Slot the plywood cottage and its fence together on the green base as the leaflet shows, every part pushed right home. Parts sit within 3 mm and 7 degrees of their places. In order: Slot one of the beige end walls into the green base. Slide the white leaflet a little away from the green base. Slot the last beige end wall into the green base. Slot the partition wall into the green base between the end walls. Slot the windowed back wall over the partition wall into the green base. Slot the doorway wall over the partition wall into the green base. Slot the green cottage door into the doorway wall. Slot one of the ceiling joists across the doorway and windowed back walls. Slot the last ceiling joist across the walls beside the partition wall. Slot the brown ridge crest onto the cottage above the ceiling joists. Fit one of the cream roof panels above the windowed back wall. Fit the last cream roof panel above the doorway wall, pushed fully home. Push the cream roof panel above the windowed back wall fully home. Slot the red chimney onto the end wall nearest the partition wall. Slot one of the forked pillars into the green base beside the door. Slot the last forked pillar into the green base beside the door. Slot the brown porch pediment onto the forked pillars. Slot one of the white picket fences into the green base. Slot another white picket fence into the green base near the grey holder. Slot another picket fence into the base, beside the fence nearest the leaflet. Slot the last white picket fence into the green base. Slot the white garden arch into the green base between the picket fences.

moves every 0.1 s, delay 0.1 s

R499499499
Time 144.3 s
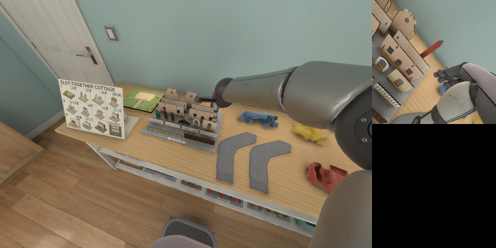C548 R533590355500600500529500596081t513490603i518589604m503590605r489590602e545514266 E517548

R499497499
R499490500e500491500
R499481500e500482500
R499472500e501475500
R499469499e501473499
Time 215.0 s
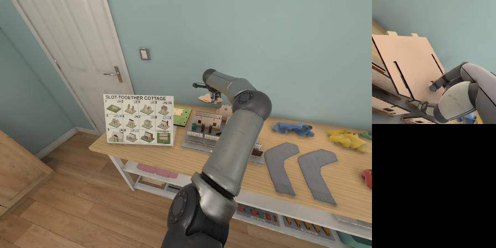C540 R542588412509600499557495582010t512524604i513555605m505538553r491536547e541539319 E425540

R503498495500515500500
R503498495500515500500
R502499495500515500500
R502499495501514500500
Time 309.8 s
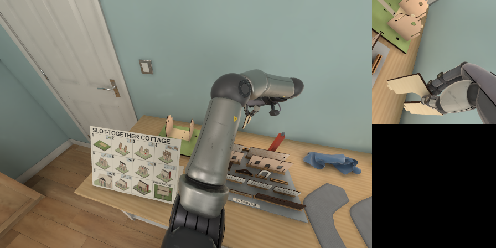C540 R578586377517597518427501568000t512534605i519546606m506546605r491535548e526530320 E425540

hold
hold
hold
B506500500
B518500500
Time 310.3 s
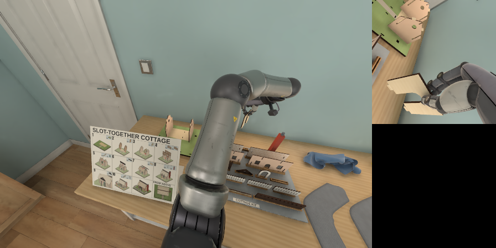C540 R577586378517597519425500566000t512534605i519546606m506546605r491535548e525530320 E425540

B531500500
B542500500
Rt501511496i500494498m499493497r500501499 B551500500
B558500500
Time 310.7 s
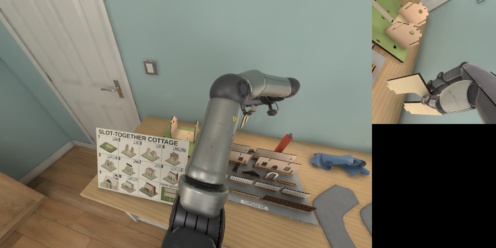C540 R576586378516597519425500566000t512534605i519546606m506546605r491535548e524530321 E425540

B562500499
B564500499
B563500500
Ri499496498 B560500500
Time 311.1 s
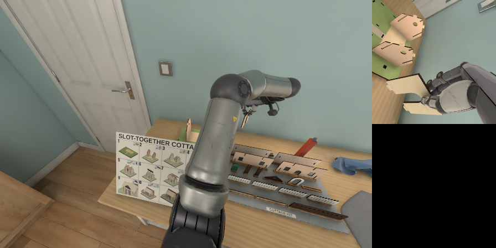C540 R576586378517597519425500566000t512534605i521546605m506546605r491536547e525530320 E425540

B555499500
B547499500
B536500500
B525500500
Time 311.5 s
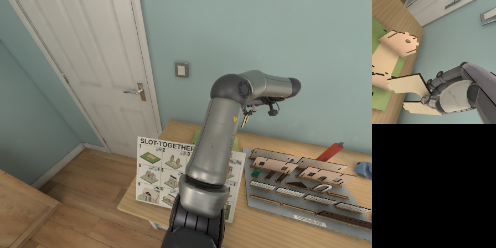C540 R577586378517597519425500566000t512534605i521546605m506546605r491536547e527530320 E425540

R503499497500500501500 B513500500
hold
hold
hold
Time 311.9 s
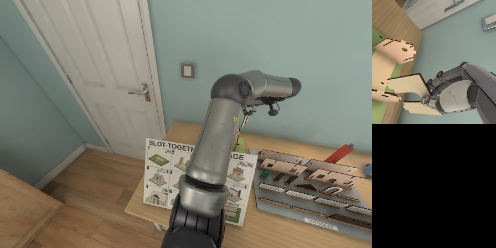C540 R577586378517597519425500566000t512534605i521546605m506546605r491536547e527530320 E425540

R498499499
hold
hold
hold
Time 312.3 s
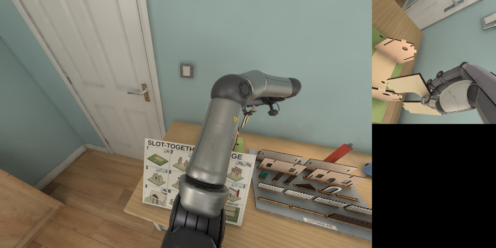C540 R577586378516597519425500566000t512534605i521546605m506546605r491536547e526530320 E425540

R498499500500499500500
R493502503500496500500
R488506507500491500500
R482511511500487501500
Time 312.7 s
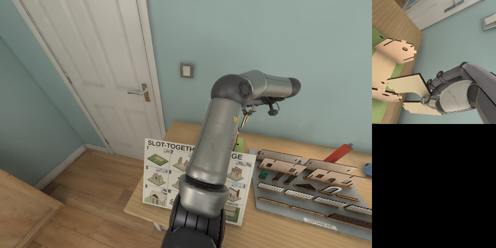C540 R576586378516597519424500565000t512534605i521546605m506546605r491536547e526531321 E425540

R479517514501484501500
R476525514501481501500
R476533512501480501500
R478541510501481502500e507525513
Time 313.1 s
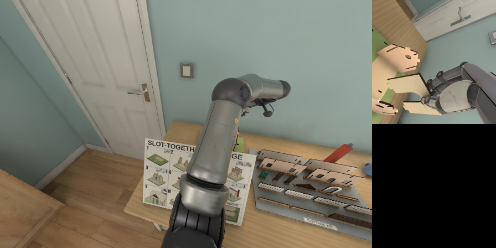C540 R570592383511597522414499550000t512534605i521546605m506546605r491536547e527534323 E425540

R482547507501483502500
R487548504500486501500
R490545502500490501500
R494539500500494500500
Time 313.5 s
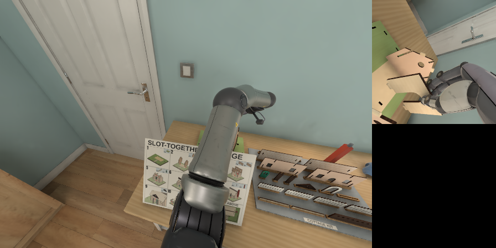C540 R563607386504597524405497531000t512534605i521546605m506546605r491536547e530542327 E425540

R496533499501496500500
R497526499e502516506
R497520499
R498511499
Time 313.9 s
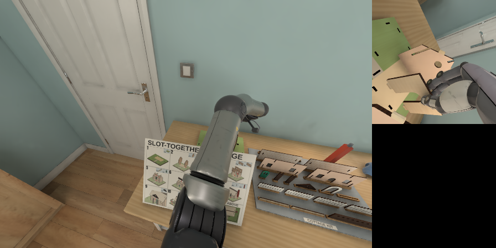C540 R562619386502597525403496525000t512534605i521546605m506546605r491536547e532549329 E425540

R499505499
hold
hold
hold
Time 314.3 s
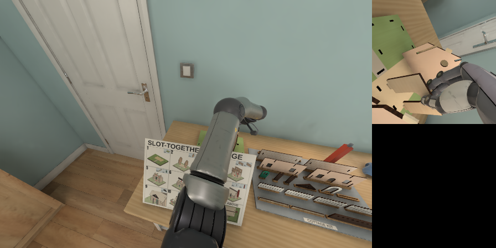C540 R562623386502597525403496525000t512534605i521546605m506546605r491536547e532551330 E425540

hold
R498501499500501499500
R498503499500501498500
R498505499
R498505500500500498500
R498506500500500498500t502511496
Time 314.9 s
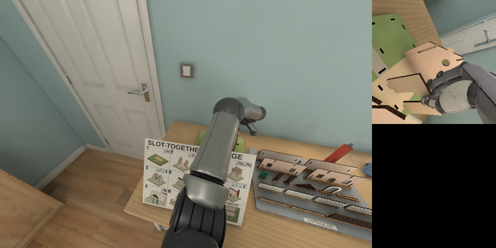C540 R562624386504597525403497526000t512534605i521546605m506546605r491536547e531550330 E425540

R498506500
R498506499
R498506499
R499506499
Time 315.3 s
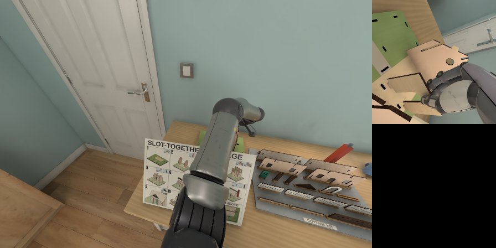C540 R562626386506597525403499526000t513534605i521546605m506546605r491536547e531551330 E425540

R499506499
R499505499
R499505499
R499504499
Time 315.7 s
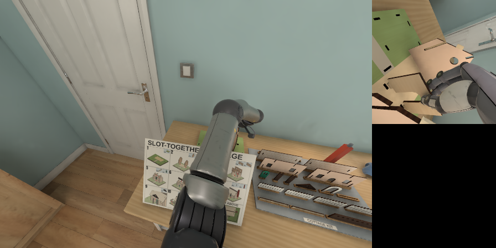C540 R561629386506597525403499526000t513534605i521546605m506546605r491536547e532552330 E425540

R498504499
R498503499
R498503499
R499503499
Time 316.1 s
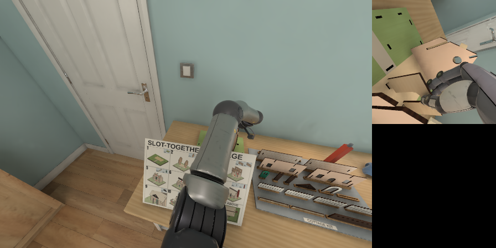C540 R561630386506597525403499526000t513534605i521546605m506546605r491536547e532553331 E425540

R499503499
R499503499
R499504499
R499504500
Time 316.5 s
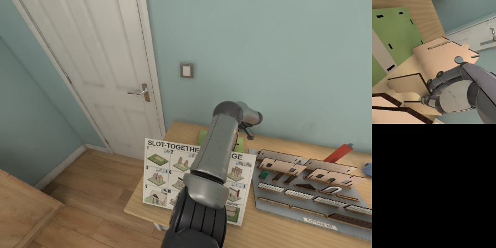C540 R561631386506597525403499526000t513534605i521546605m506546605r491536547e532554331 E425540

R499504499
R499505499
R499506499
R499506499
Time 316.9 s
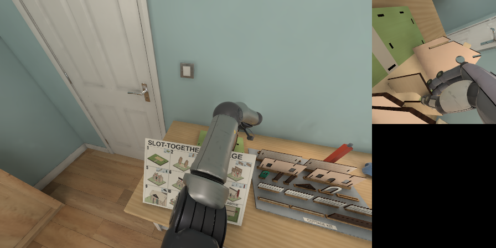C540 R562632386506597525403499526000t513534605i521546605m506546605r491536547e532555331 E425540

R499499500
hold
hold
hold
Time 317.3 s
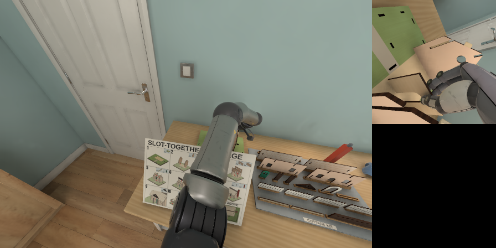C540 R562632386506597525403499526000t513534605i521546605m506546605r491536547e532555331 E425540

hold
hold
R499499499
R499500499
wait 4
R499501499
hold
hold
Rt502515494i498495498m499492496
R499502500t503523489i497490496m499488493r500500501
R499503500t504528485i497488495m499486491
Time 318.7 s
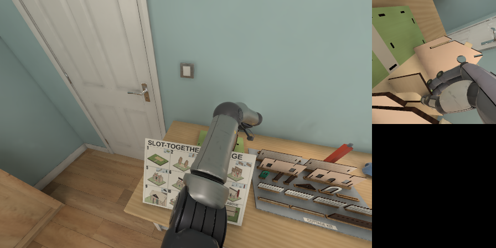C540 R562633386506597525403499526000t513534604i520546605m506546605r491536547e532555331 E425540

R499504500i497487495m498485491
R499505499
R499506500i496488495m500486492r500500499
R499507500
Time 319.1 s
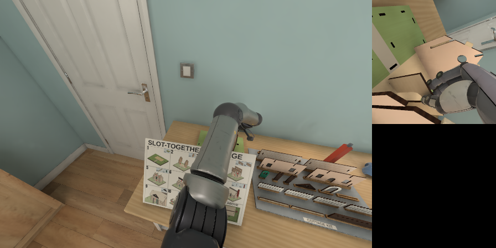C540 R562633387506597525403499526000t513535604i521545605m505545605r491536548e533556331 E425540

R499507500
R499507500m501487493
R499508500
R498509501
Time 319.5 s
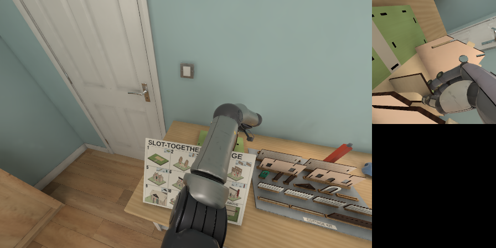C540 R562634387506597525403499526000t512535604i520546605m503545605r491536547e533556332 E425540

R499500501
hold
hold
hold
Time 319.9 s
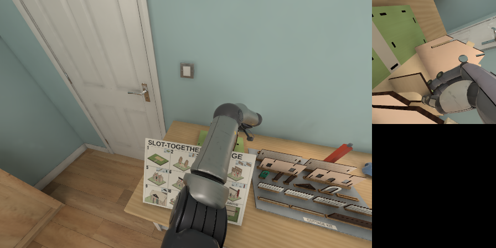C540 R562633387506597525403499526000t513535604i520546605m504545605r491536547e533556331 E425540

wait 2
R498502499
hold
Rt504527486i496487494
hold
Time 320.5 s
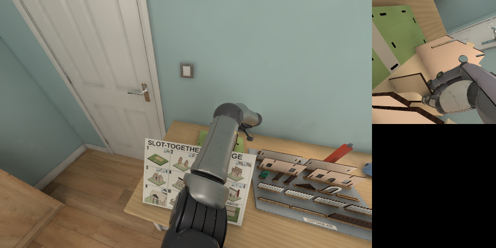C540 R562633387506597525403499526000t512535604i520546605m504545605r491536547e533556331 E425540

hold
R499502500i499485493
hold
hold
hold
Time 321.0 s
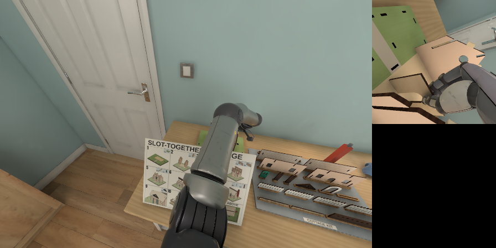C540 R562634387506597525403499526000t511535604i516546605m504545605r491536547e533556331 E425540

R499499500
hold
hold
hold
Rt504527486
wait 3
Rt502519491i501488494m500490495
R499501499t500506498i500497499m500497499
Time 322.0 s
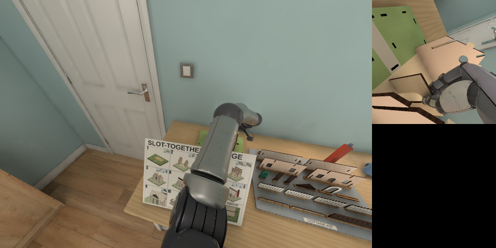C540 R562633386506597525403499526000t511535604i516546605m504545605r491536547e533556331 E425540

R498502499t500499500i499501500m500501500
Rt500498500i498502500m500502500
Rt500497500i499504500m500504500
R499501499t501496500i499505500m500505500
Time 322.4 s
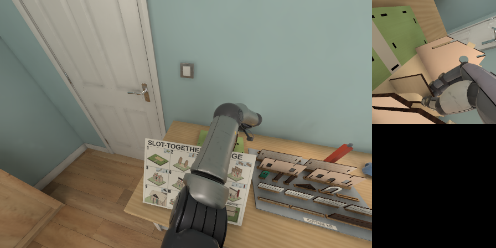C540 R562634387506597525403499526002t511532604i516547605m504547605r491536547e533556331 E425540

Rt501491500i501507500m500507500r500499504
Rt501493500i502505500m501505500
Rt501495500r500499504
Ri502501500r500499505
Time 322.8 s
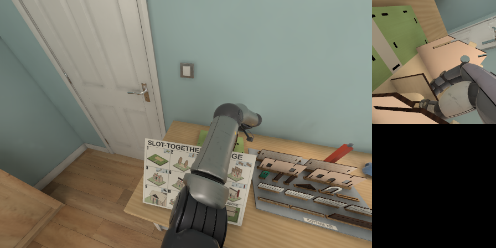C540 R562634386506597525403499526015t512526604i517553605m504553605r491535549e533556331 E425540

Ri502500500
Ri502500500r500499504
hold
hold
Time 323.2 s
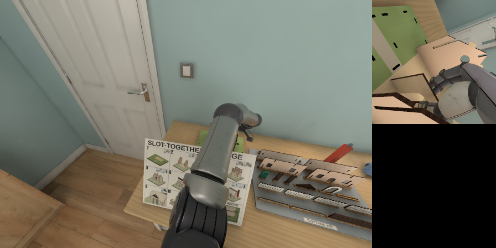C540 R562634386506597525403499526018t512524604i520554605m505554605r492534555e533556331 E425540

R498497499
R498491499
R499484499
R499476499
R499469499500501500500
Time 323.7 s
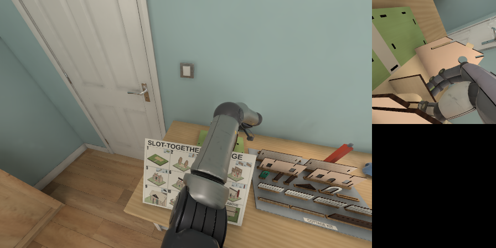C540 R562632386506597525403499526018t512524604i520554605m505554605r492534555e533554330 E425540

R499462499500502500500
R500457498499505500500e492475492
R503453493498511500500e489471491
R508454488497516501500e488471490
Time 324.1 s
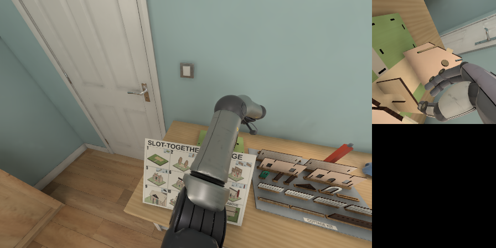C540 R562620386506597524404499528018t512524604i520554605m505554605r492534555e531547328 E425540

R513461483497520501500
R518470478497522502500
R522480475497523502500
R525487473497523502500
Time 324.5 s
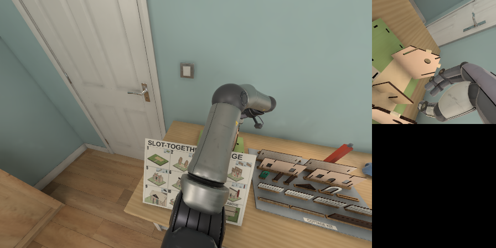C540 R566607381510598519412500548018t512524604i520554605m505554605r492534555e528537324 E425540

R527493472497523502500
R528496471497522502500e503496495
R529500471497523502500
R531502470497523502500
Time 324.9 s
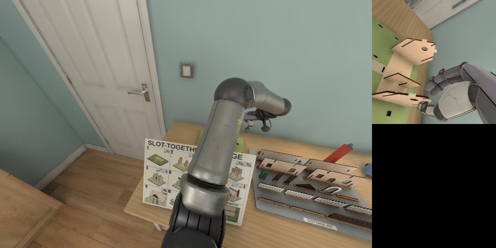C540 R576604372512599513429499570018t512524604i520554605m505554605r492534555e528532321 E425540

R532504470498523503500
R533505469498523503500
R534507469498523503500
R534508469498522503500e516507497
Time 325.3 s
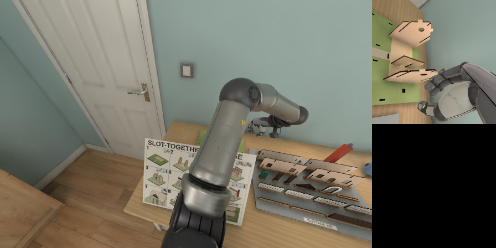C540 R587605361511599507450499587018t512524604i520554605m505554605r492534555e532532319 E425540

R534509470498522503500
R534510470499523503500
R534511471499523503500
R534512471499523503500
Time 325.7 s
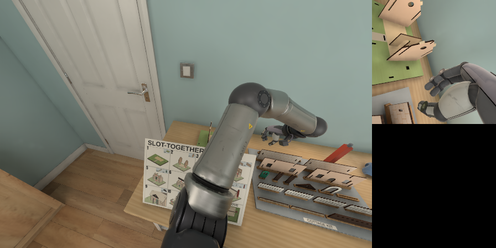C540 R599608351508600502475500597018t512524604i520554605m505554605r492534555e538535317 E425540

R533513472499522503500
R532513474500522503500
R528514477500521502500
R523514481500519502500
